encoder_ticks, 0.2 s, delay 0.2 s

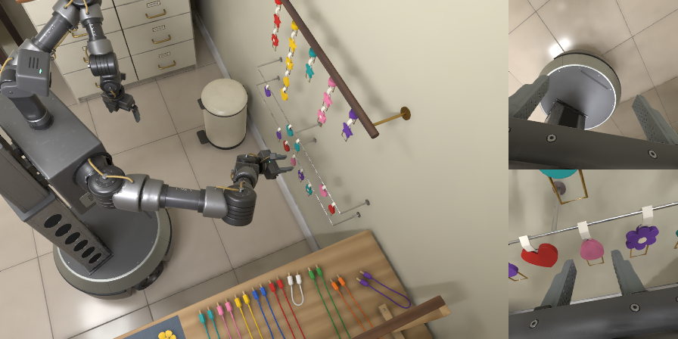R joints 85 54 -124 97 -5 -57 -56, 665 -470 678, 81 -34 -47, -38 -92 0, 47. L joints 114 10 -117 141 -58 -1 -122, 330 121 745, 0 0 -100, 39 -92 0, 110. Torso joints 529. Base. Camera -25 -883 2085, 36 30 -88, 70 -71 4
3011,2666,641,3148,1986,1397,1416,47,3348,2159,717,3650,1393,2038,660,110,529,0,0,2048

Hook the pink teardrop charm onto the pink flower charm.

2995,2639,644,3071,1998,1450,1413,47,3348,2159,718,3652,1393,2038,661,110,529,0,0,2048
